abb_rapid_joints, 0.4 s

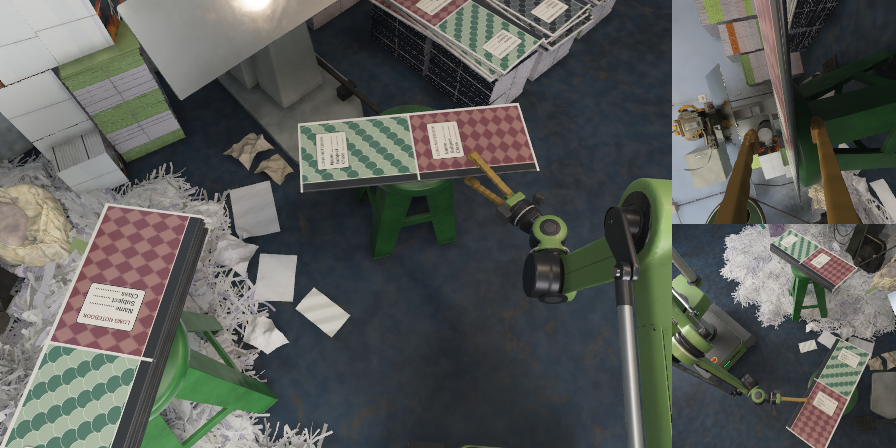R joints 3 82 166 78 41 9, 939 120 414, 78 60 -15, -12 -8 -99, 79. Torso joints 10. Camera 232 352 1482, 45 9 -89, 8 -100 -6
MoveAbsJ [2.7,81.6,166.3,78.2,40.8,8.8], vmax, fine, tool0;
g_MoveTo 78.7;
Set_torso [9.8];

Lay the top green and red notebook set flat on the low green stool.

MoveAbsJ [9.2,80.7,166.7,81.0,60.4,4.2], vmax, fine, tool0;
g_MoveTo 94.5;
